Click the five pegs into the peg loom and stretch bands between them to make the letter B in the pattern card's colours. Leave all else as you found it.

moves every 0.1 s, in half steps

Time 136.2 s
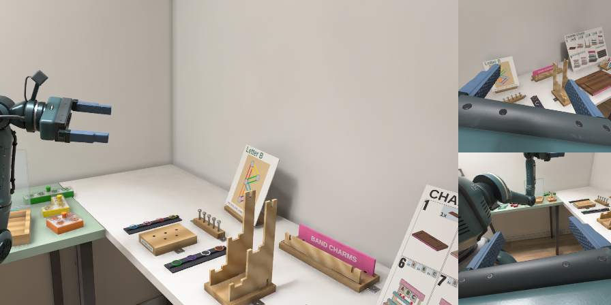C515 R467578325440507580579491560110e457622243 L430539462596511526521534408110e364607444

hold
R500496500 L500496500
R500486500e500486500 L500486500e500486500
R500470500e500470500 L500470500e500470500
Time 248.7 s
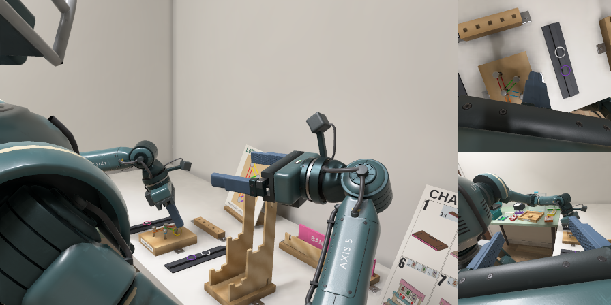C515 R497547406417507555555491583110e515591326 L466614493542590506514500401000e369577486

L501500502
hold
L500500500
hold
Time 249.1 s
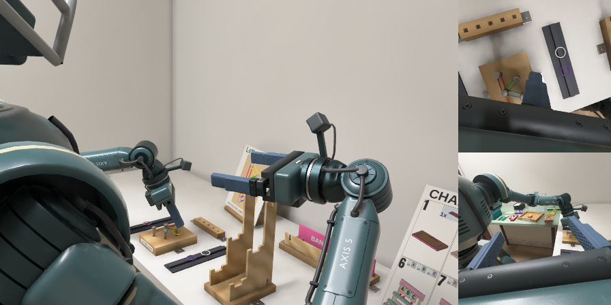C515 R497547406417507555555491583110e515591326 L466614493542590506514500401000e369577486

hold
hold
hold
hold
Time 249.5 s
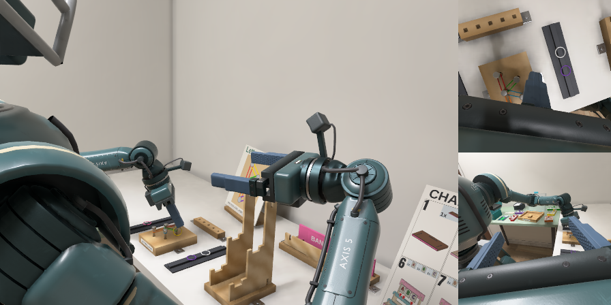C515 R497547406417507555555491583110e515591326 L466614493542590506514500401000e369577486

hold
hold
hold
hold
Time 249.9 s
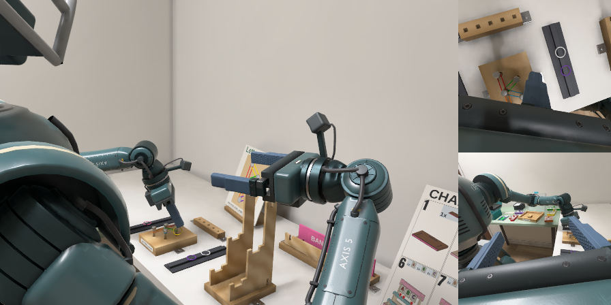C515 R497547406417507555555491583110e515591326 L466614493542590506514500401000e369577486

L497500505
L496500512
L494502515
L494502515
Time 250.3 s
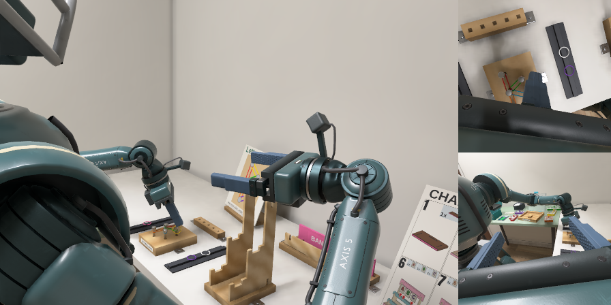C515 R497547406417507555555491583110e515591326 L465614495542590506514500401000e368576486

L495504516
L496506520
L496504520
L498502518
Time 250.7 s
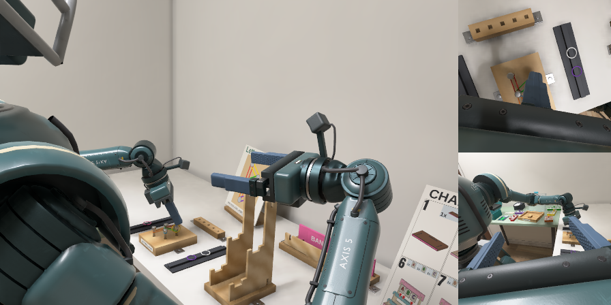C515 R497547406417507555555491583110e515591326 L464615500542590506514500401000e367576486

L499502517
L501502516
L499504517
L499504517
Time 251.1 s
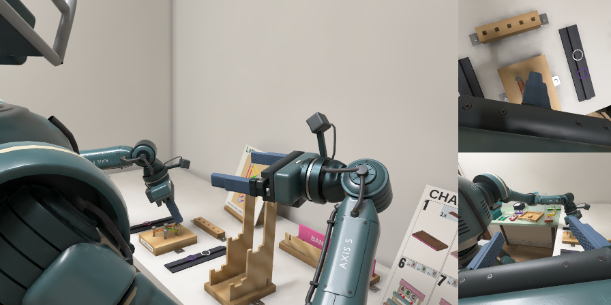C515 R497547406417507555555491583110e515591326 L464615503542590506514500401000e367575486

L498502520
L501498523
L502494531
L503490535
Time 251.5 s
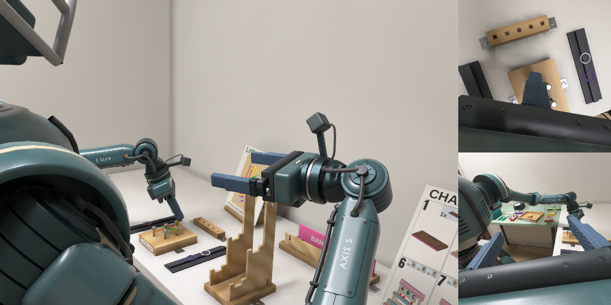C515 R497547406417507555555491583110e515591326 L464615509542590506514500401000e368575487

L502490537
L503492533
L501494521
hold
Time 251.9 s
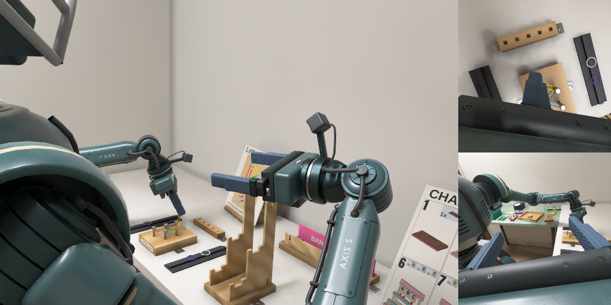C515 R497547406417507555555491583110e515591326 L465614513542591505513499401000e371575487

hold
L500496506
hold
hold
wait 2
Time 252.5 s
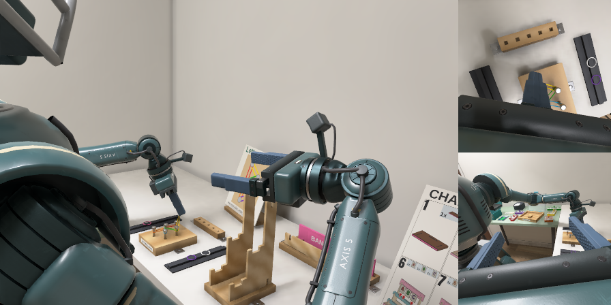C515 R497546406417507555555491583110e515591326 L465614513542591505513499401000e371575487

hold
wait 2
L498508507
L499520511
L499528509
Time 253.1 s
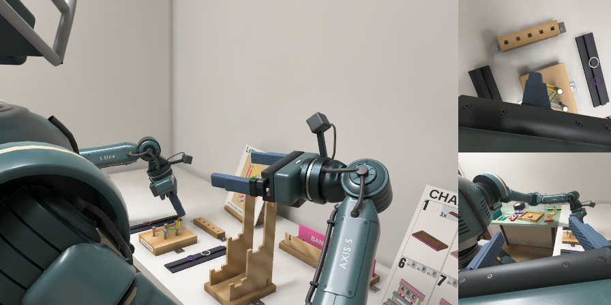C515 R497546406417507555555491583110e515591326 L465616514542590505513499401000e371575487

L496528506
L491518505
L487506504
L484490503
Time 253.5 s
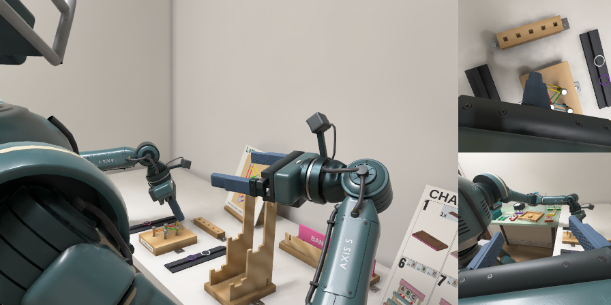C515 R497546406417507555555491583110e515591326 L464619514543590505513499401000e369576487

L482476504
L478478503
L473490503501500504500
L483512506501500515500
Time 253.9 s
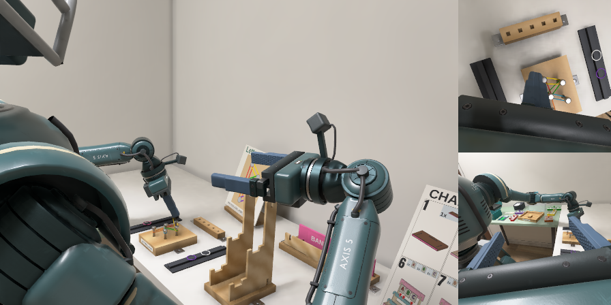C515 R498547406417507555555491583110e515591326 L460615513542591505513499401000e366573487

L494528513500498525500
L502530512498498530500
L505522509498500530500
L503512508500500519500
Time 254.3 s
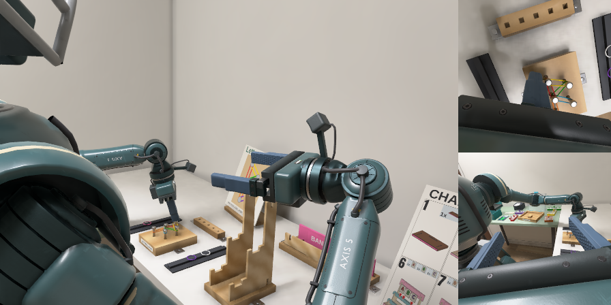C515 R497546406417507555555491583110e515591326 L461621514524597502513499401000e377575488

hold
hold
hold
L497502505492454501500
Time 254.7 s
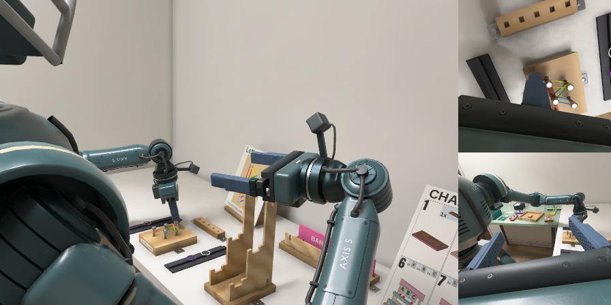C515 R497546406417507555555491583110e515591326 L461621514522598502513499401000e378575488

L497502505483410499500e506518492
L497504505480392498500
L497504505478390499500
L499502504478390499500
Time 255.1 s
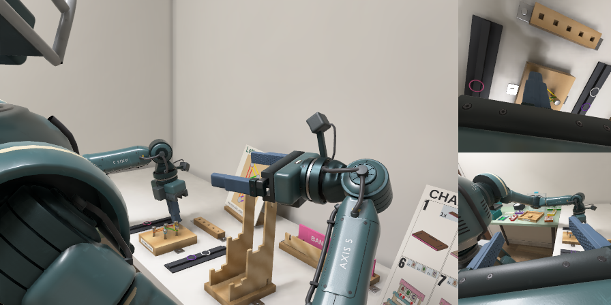C515 R497546406417507555555491583110e515591326 L461621514521598502575485435000e380579486

L499502503478390499510
L499502503480390498509
L497500505480398498500
L498500518489436497500
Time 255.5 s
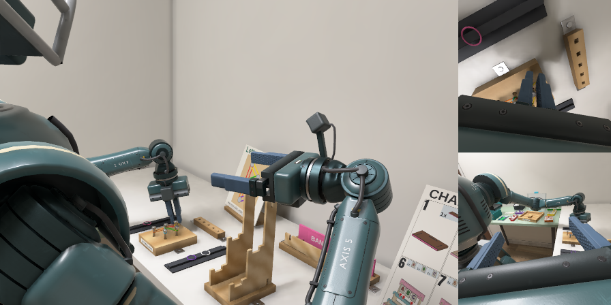C515 R497546406417507555555491583110e515591326 L461621515521598502597479509008e381582485

L497502528496474499516
L497500528
L496498525
hold
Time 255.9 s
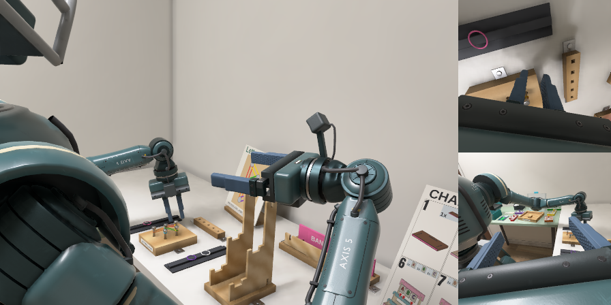C515 R497547406417507555555491583110e515591326 L460621520521598503596479521024e382581485

L499500504
hold
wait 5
L500502500
hold
